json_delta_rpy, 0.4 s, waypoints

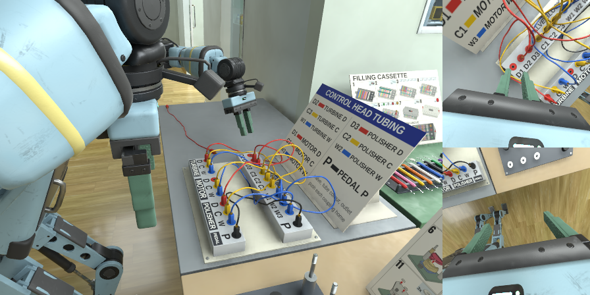R 299 -381 311, 0 0 -100, 0 -100 0, 110. L 603 134 130, 20 -33 -92, -86 -51 0, 23. Base. Camera 326 -694 525, 20 86 -47, 98 -22 1

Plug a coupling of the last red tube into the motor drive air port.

{"right": {"position": {"x": 0.2, "y": 0.0, "z": 0.0}}, "left": {"position": {"x": -21.7, "y": 24.4, "z": 14.2}, "rotation": {"roll": 11.0, "pitch": 6.4, "yaw": 30.3}}}
